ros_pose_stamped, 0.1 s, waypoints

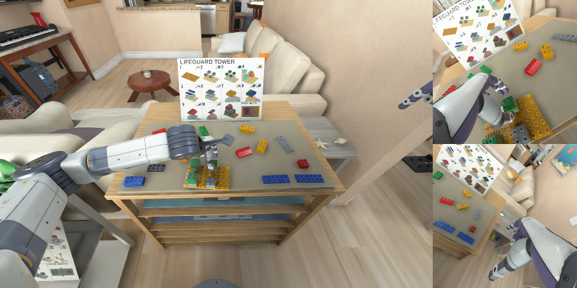R 391 -420 328, 0 0 -100, 100 0 0, 72, tips 15 -12 123, 15 105 124, 6 44 74, -10 40 66, -21 39 60. L 499 13 70, -2 -22 -97, -100 5 1, 44, tips 16 -17 125, 24 -75 126, 6 -77 125, -10 -42 60, -22 -39 54. Base. Head 0 45. Camera 131 0 521, 71 0 -71, 0 -100 0
right_pose: {position: {x: 0.3915, y: -0.4201, z: 0.3283}, orientation: {x: -0.707, y: -0.707, z: 0.000, w: 0.000}}
right_gripper: {position: 0.0718}
right_thumb: {thumb_x: 0.0151, thumb_y: -0.0123, thumb_z: 0.1230}
right_index: {index_x: 0.0154, index_y: 0.1054, index_z: 0.1238}
right_middle: {middle_x: 0.0058, middle_y: 0.0437, middle_z: 0.0741}
right_ring: {ring_x: -0.0096, ring_y: 0.0404, ring_z: 0.0664}
right_little: {little_x: -0.0213, little_y: 0.0394, little_z: 0.0598}
left_pose: {position: {x: 0.4991, y: 0.0134, z: 0.0701}, orientation: {x: 0.683, y: -0.721, z: 0.075, w: 0.084}}
left_gripper: {position: 0.0439}
left_thumb: {thumb_x: 0.0156, thumb_y: -0.0171, thumb_z: 0.1246}
left_index: {index_x: 0.0237, index_y: -0.0754, index_z: 0.1256}
left_middle: {middle_x: 0.0061, middle_y: -0.0765, middle_z: 0.1253}
left_ring: {ring_x: -0.0101, ring_y: -0.0422, ring_z: 0.0603}
left_little: {little_x: -0.0216, little_y: -0.0392, little_z: 0.0541}
base: {forward: 0.0000, left: 0.0000, turn_left: 0.000}
head: {pan: 0.001, tilt: 0.785}

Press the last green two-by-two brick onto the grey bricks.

right_pose: {position: {x: 0.3915, y: -0.4199, z: 0.3284}, orientation: {x: -0.707, y: -0.707, z: 0.000, w: 0.000}}
right_gripper: {position: 0.0725}
right_thumb: {thumb_x: 0.0149, thumb_y: -0.0120, thumb_z: 0.1231}
right_index: {index_x: 0.0164, index_y: 0.1057, index_z: 0.1242}
right_middle: {middle_x: 0.0058, middle_y: 0.0434, middle_z: 0.0747}
right_ring: {ring_x: -0.0097, ring_y: 0.0404, ring_z: 0.0665}
right_little: {little_x: -0.0212, little_y: 0.0395, little_z: 0.0598}
left_pose: {position: {x: 0.5091, y: 0.0234, z: 0.0901}, orientation: {x: 0.686, y: -0.719, z: 0.076, w: 0.080}}
left_gripper: {position: 0.0426}
left_thumb: {thumb_x: 0.0151, thumb_y: -0.0175, thumb_z: 0.1246}
left_index: {index_x: 0.0237, index_y: -0.0760, index_z: 0.1256}
left_middle: {middle_x: 0.0061, middle_y: -0.0759, middle_z: 0.1254}
left_ring: {ring_x: -0.0101, ring_y: -0.0397, ring_z: 0.0641}
left_little: {little_x: -0.0210, little_y: -0.0397, little_z: 0.0571}
base: {forward: 0.0000, left: 0.0003, turn_left: -0.001}
head: {pan: -0.010, tilt: 0.784}
